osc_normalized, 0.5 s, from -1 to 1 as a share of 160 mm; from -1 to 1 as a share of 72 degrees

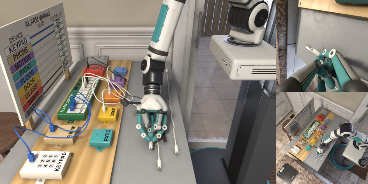R 446 366 870, 2 62 -78, -59 -62 -51, 17, tips 0 32 88, 4 -4 142, -5 -9 126, -6 3 142, 18 5 103. Base. Camera 459 944 1377, 4 -87 -49, -100 -4 -1

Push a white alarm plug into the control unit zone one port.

[0.290, -0.257, 0.654, 0.019, -0.398, 0.254, 0.72, 0.000, 0.000, 0.000, 0.000, 0.000, 0.000, 0.000, 0.000, 0.000, 0.000, 0.000, 0.000, 0.000, 0.000, 0.000, 0.000, 0.000, 0.000]
